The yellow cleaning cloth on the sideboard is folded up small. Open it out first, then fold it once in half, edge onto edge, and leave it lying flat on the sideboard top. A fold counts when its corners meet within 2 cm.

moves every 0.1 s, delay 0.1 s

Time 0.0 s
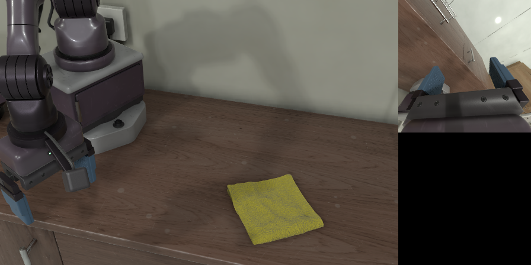C537 R451611353500600500436500423094e446512409

hold
R504502502500499500500
R510504506500496500491
R522509513500492500500
R535514519500488500492
R544518524500485500500
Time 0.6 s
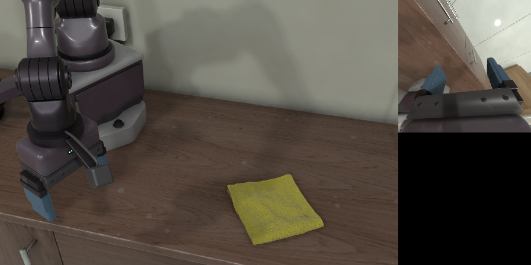C537 R460615358500600500445500417077e449512410

R548519526500483500492
R550520528500482500500
R550520528500482500492
R550520528500482500500
R550520528500483500492
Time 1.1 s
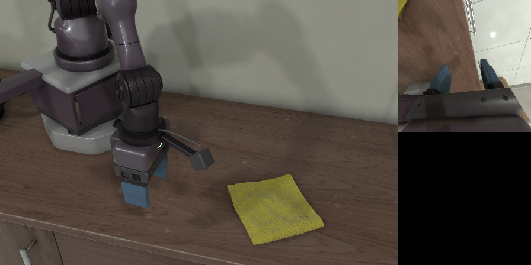C537 R486625372499600500474500403061e463516409

R550520528500483499500
R550520528501483499492
R550520527500482500500
R550520527500482500494
R548519527500483500500
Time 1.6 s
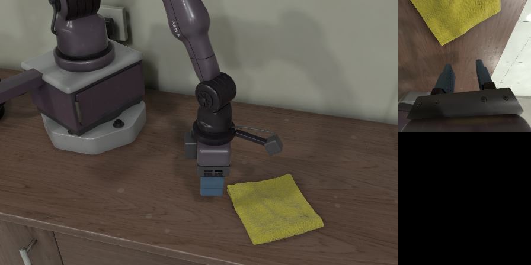C537 R516637388500600500510500400039e480525411

R545518526500484500497
R537514521500487499500
R525510514500491499500
R513505507
R505502502500498500500
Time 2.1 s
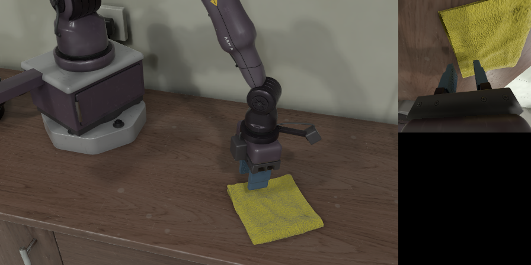C537 R530643396500600500527500404036e491533414

hold
hold
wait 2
R502505502502501500500
R505511503505502501500
R505514503505503502500
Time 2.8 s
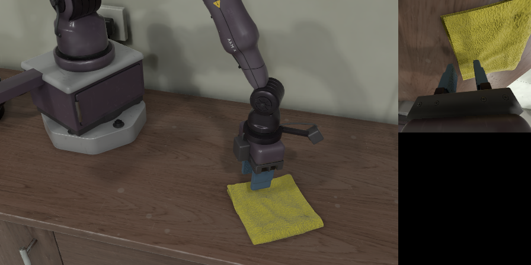C537 R531644397500600502527502404036e491535412

R505514502504502501500
R503512502
R501509501500501500500
R501505504500503500500
R503501508500505500500
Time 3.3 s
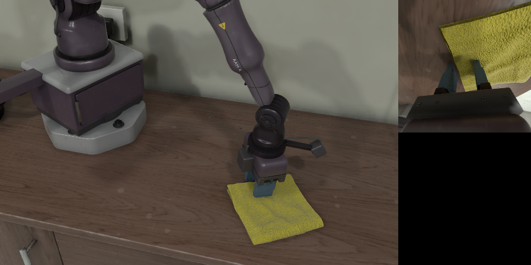C537 R533650398498600507522507403036e493540411

R505501517500508500500
R507501524500512500500
R509501529500515500500
R510501530501516500500
R510501530501516500500
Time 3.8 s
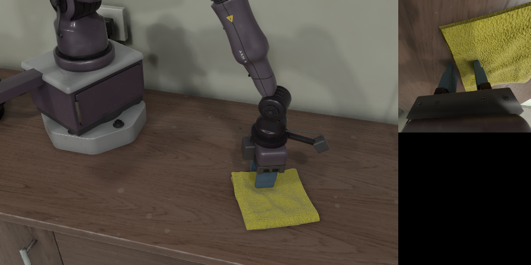C537 R536650408500600506504506400036e498539419

R509501529500515500500
R508501529500515500500
R508501527501514500500
R507501521501511500500
R505501514501507500500
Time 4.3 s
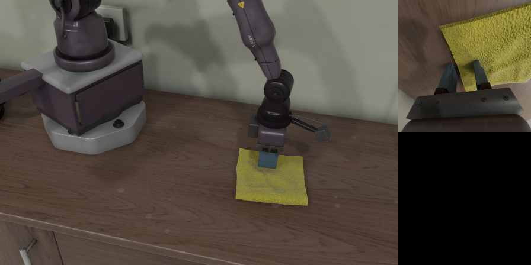C537 R542650423502600506476506403036e502538429

R502501508
hold
hold
hold
R500501500501498500500
R500501500501496500500
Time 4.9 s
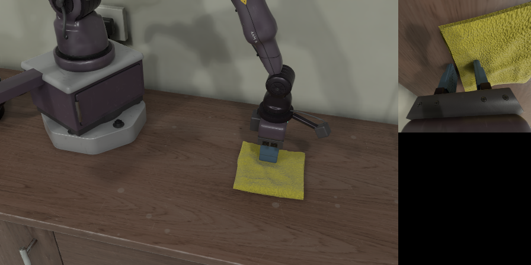C537 R542650424502600507474507404036e503538430

R501501500500495500500
R501500500500496500500
hold
R500500500501499500491
R500501498
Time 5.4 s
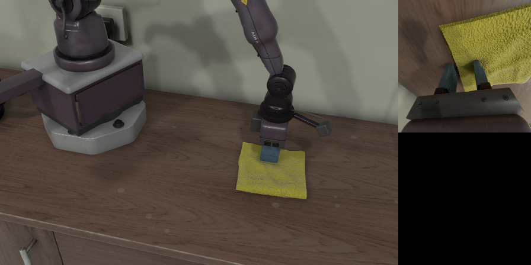C537 R542650424501600507479507403036e503538430

R499501496500499500483
R499500495
R499500495500500500491
R499500495
R499501496
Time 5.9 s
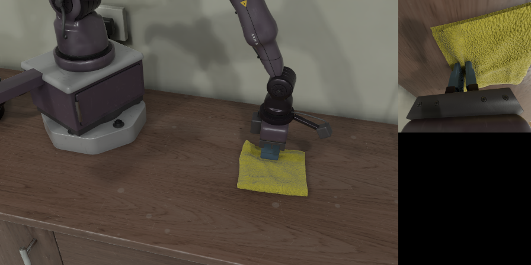C537 R542650422501600507479507402008e502538428

R499500496
R499500495
hold
R500500499
R500495500
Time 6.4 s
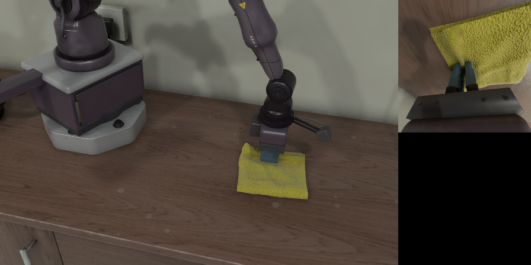C537 R542650420501600507479507402008e502538427

R500491499
R500488498
R499489498
R500493499
hold
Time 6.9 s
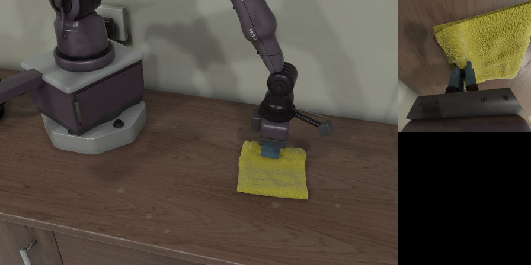C537 R541645420501600507479507402008e500535427

hold
R500500500
R500498499
R499491496
R499483492
R498471484503500500500
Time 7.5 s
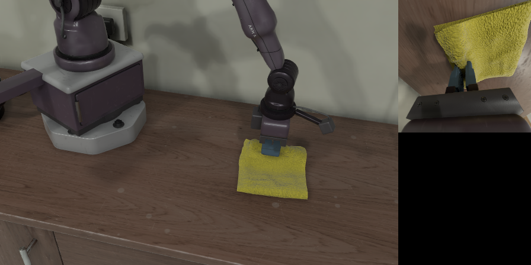C537 R541643419501600507479507402008e498532427

R497462477506500500500
R496461468509500499500
R495467462511500498500
R494476456512500498500
R494485453512500498500
